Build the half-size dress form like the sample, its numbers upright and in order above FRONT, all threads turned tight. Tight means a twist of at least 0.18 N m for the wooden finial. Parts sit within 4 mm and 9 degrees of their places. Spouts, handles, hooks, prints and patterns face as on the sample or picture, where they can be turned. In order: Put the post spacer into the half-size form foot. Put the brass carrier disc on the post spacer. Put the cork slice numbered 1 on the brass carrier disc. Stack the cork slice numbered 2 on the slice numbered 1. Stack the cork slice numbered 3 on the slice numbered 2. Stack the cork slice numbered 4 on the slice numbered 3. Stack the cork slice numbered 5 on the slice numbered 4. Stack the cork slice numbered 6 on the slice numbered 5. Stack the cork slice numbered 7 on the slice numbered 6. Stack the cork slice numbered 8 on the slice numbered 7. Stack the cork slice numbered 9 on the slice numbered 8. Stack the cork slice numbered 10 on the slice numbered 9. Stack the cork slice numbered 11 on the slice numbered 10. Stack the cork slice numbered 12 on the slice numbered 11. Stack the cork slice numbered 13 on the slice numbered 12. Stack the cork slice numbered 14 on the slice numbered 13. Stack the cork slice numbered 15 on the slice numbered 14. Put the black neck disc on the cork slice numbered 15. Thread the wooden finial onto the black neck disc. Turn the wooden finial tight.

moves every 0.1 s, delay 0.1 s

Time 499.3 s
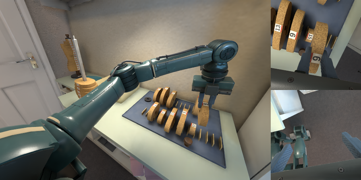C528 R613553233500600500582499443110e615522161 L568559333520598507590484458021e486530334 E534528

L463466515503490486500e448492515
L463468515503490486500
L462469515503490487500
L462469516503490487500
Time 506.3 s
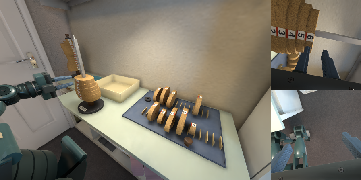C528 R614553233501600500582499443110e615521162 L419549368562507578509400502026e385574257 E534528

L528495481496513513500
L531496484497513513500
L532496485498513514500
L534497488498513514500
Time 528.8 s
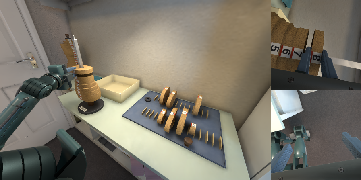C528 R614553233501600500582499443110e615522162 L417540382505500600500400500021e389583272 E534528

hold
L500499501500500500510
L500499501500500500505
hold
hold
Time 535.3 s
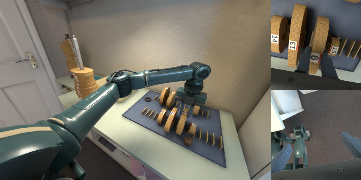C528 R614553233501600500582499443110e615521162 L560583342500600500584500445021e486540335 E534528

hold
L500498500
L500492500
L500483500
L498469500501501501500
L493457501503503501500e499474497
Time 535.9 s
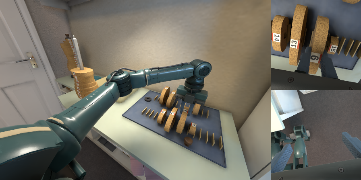C528 R614553233501600500582499443110e615521161 L560578342500600500583500445021e487536334 E534528

L484453503507506502500e489465498
L474454505511509503500e480457498
L469457506513510504500e472453495
L467461507514511504500e469457493
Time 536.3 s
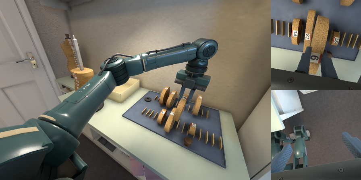C528 R614553233501600500582499443110e615522161 L552558343498599513577510437021e479519333 E534528

L467465509514512504500e468463491
L466466510514512504500e467469491
L466467510514511504500e466472490
L467468510514511504500e465478490
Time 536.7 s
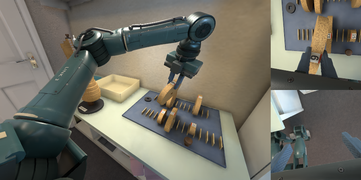C528 R614553233501600500582499443110e615521161 L537543347497594535564529429021e464504329 E534528

L467468511514512503500e465486492
L466467512514512503500e463492494
L465468512514511503500e463496494
L464468513515511503500e461499493
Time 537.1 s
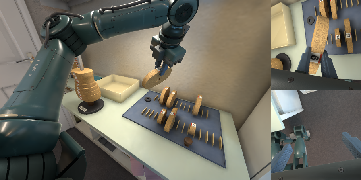C528 R614553233501600500582499443110e615522161 L522529352500584555549548427021e447500326 E534528

L464468514515511503500e460503492
L464469513514511503500e460507492
L462469514514512503500e458511492
L460470514515512503500
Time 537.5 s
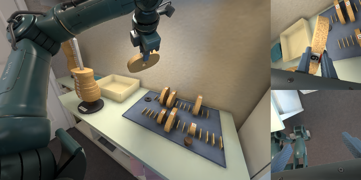C528 R613553233501600500582499443110e615521161 L508516357507571570536563432021e434501323 E534528

L459471515515511502500
L458472515515511502500
L457474515515511503500
L454476515515511503500
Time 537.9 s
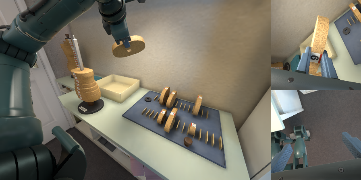C528 R614553233501600500582499443110e615522161 L490503363518554582522579443021e415511320 E534528

L453478515515511502500
L452481514515511502500
L452485513515510502500
L451487513514510502500
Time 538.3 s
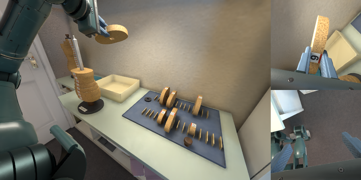C528 R614553233501600500582499443110e615522161 L466493371532533589510592462021e398533313 E534528

L449491513514510502500
L448494512513509502500
L448498511513509502500
L450501510513509501500
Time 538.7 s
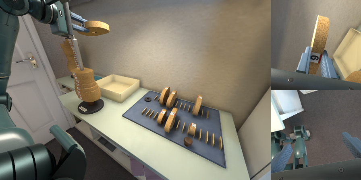C528 R614553233501600500582499443110e615522161 L446490375542518589504598478021e392545307 E534528

L451505509512507501500
L454507507510506502500
L466505505507504501500
L479503503505502500500
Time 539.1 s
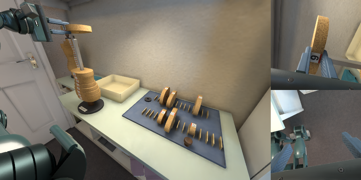C528 R614553233501600500582499443110e615522161 L425492379552504585500600495021e389557300 E534528

L491502501502501501500
hold
L500500500500500500500
hold
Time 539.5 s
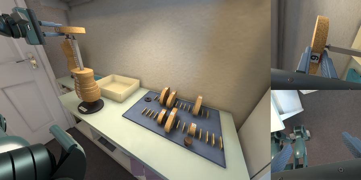C528 R614553233501600500582499443110e615522161 L418493380554501584499600500021e389559299 E534528

L501501500
L502504500500501500500
L504508499
L503512499500501500500
L501514500
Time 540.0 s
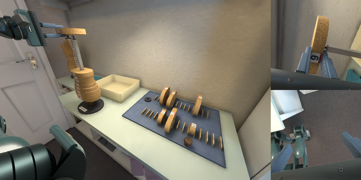C528 R614553233501600500582499443110e615522161 L419495380555501584500600499021e389560298 E534528

L500515500
L500517500
L500525500
L501536500
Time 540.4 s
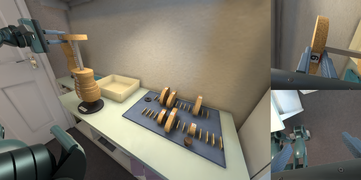C528 R614553233501600500582499443110e615522162 L419501380554500584500600500021e388565295 E534528

L501544500
L501549500500501500500e505532478
L501548500e508532480
L502542500e508526482
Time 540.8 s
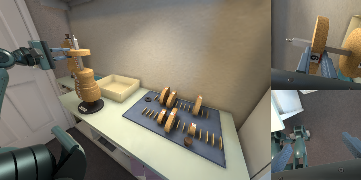C528 R614553233501600500582499443110e615522161 L419522380555500584500600500021e390580284 E534528

L502531499e507518488
L502520499e505511492
L501508500
L501502500
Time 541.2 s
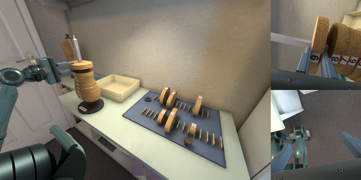C528 R614553233501600500582499443110e615522161 L419534380554500584499600500021e392586279 E534528

hold
hold
L502499500500501500510
L502499500500501500505
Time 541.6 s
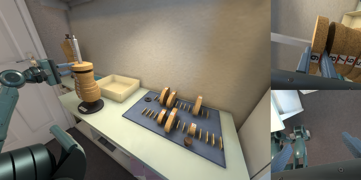C528 R614553233501600500582499443110e615522161 L419535380555501584499600500022e392586279 E534528

L500499499
L497499496
L494499491
L490499486
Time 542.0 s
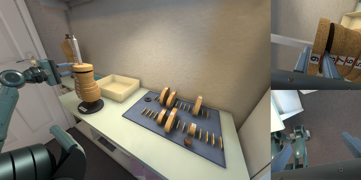C528 R614553233501600500582499443110e615522161 L419535379555501583499600499026e392586279 E534528

L489499483500500501509
L493499479500501503500
L498501475500503506500
L506503476500505510500
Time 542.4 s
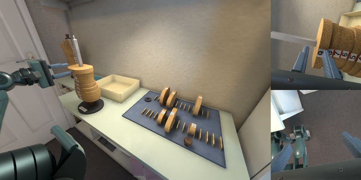C528 R614553233501600500582499443110e615522162 L416535370556503583496600499035e392588274 E534528

L513503477501507513500e498499496
L516502477501507515500e498498498
L515502477500507515500
L514502479500507513500
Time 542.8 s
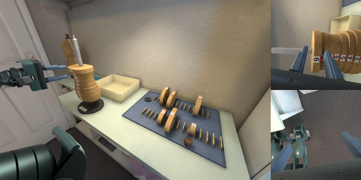C528 R614553233501600500582499443110e615522161 L421536360562514577476597502035e391587272 E534528

L513503481500506512500
L509502486500504509500
L506501491500503505500
hold
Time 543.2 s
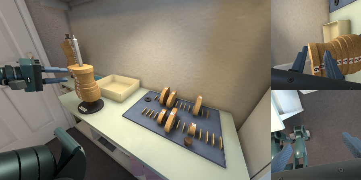C528 R614553233501600500582499443110e615522162 L426537353564523573462593504035e390585270 E534528

hold
L500499500500500500500
hold
L500500500 B500499499
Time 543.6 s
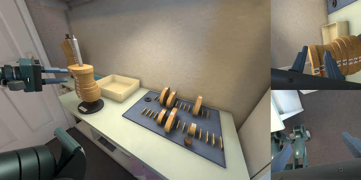C528 R614553233501600500582499443110e615522161 L426537352565525572461592504035e390585270 E534528

B500495496
B501487490
B501479484
B501474480
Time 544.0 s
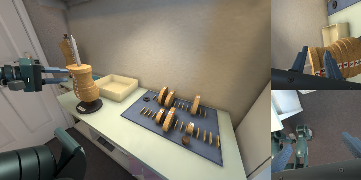C528 R614553233501600500582499443110e616522160 L426537352565525572461592504035e392585270 E534528

B501473479
B501477481
B500484487
B500492494
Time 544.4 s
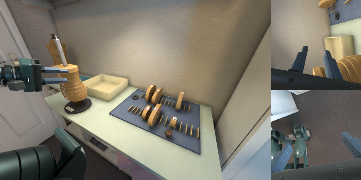C528 R613553233500600500582500443110e615522161 L426536352565525572461592504035e390585270 E534528

hold
hold
hold
hold
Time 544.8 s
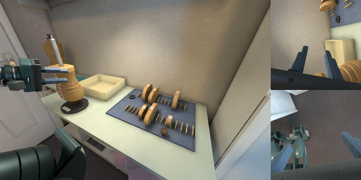C528 R614553233501600500582499443110e615522161 L426537352565525572461592504035e390585270 E534528

hold
E503499
E517495
E531492
E534491
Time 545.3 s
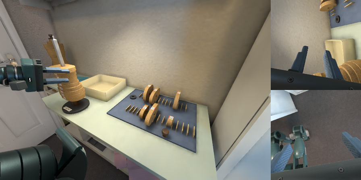C527 R614554229501600500580499440110e612522157 L431537355567525570461592506035e392585274 E536527

hold
hold
hold
hold
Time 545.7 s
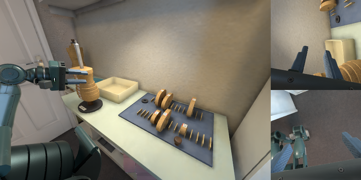C526 R613554217501600500574499433110e605522147 L444538361574525563462592509035e397586285 E542526

hold
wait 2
L507502503500501502500
L516504507501503505500
L528507512502505508500
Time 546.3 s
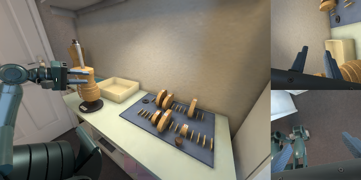C526 R613554217501600500574499433110e605522146 L446538362574526562460591510035e397584286 E542526

L539510517502507511500
L546511521503508513500e497475528
L548509523503508514500e500470535
L547508523503507514500e502466536
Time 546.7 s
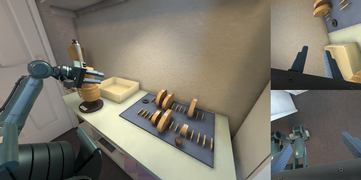C526 R613554217501600500574499433110e605522146 L464542370575537554446582519035e395574298 E542526

L547507523503507513500e505462536
L547506523503507513500e510461537
L548505524503507514500
L548504524504507514500
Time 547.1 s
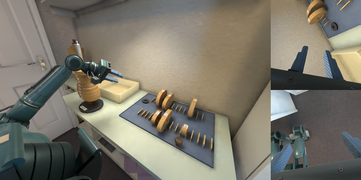C526 R613554217501600500574499433110e605523146 L482545379573548548435571527035e398561310 E542526

L547504524504507514500
L547505524503507514500
L547506523503507514500
L548508522504506515500
